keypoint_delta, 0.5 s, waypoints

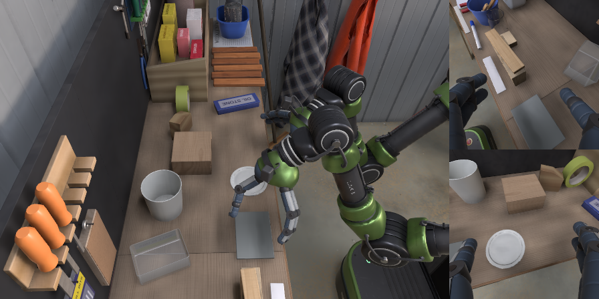R 103 646 651, -74 64 19, 17 -9 98, 126, tips 0 -75 145, 12 74 147, -12 74 147. L 66 622 381, -31 74 -59, -83 9 55, 100, tips 0 59 145, 12 -58 147, -12 -58 147. Camera 779, 0 73 69, 100 1 0

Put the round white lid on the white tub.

R475525485520516500516520492t500505500i500495500m500495500 L500501500496500502504499498t500500500i500500500m500500500
